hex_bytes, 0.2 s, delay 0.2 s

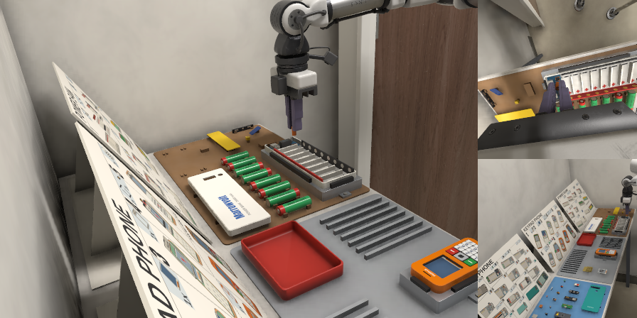R 90 329 852, 0 100 0, 43 0 -90, 8. Base. Camera 405, -4 43 90, 99 10 0

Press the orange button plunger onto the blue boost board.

7FB8058937FF80281CFFF800800800
